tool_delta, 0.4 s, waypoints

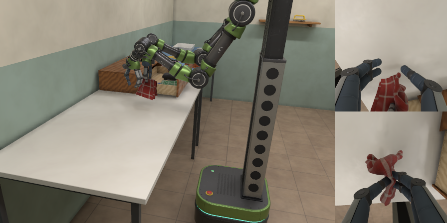R -113 464 1692, 0 100 0, 22 0 97, 0, tips 0 -8 146, 12 5 147, -12 6 147. L -183 455 1561, -1 100 0, -81 -1 59, 41, tips 0 30 146, 12 -29 147, -12 -28 147. Base. Camera 642, 1 37 93, 100 -3 0

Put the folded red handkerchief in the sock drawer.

R499499500500500500501t500512495i500491496m500490495 L501499500500500500499t500500500i500500500m500501500 B523422500
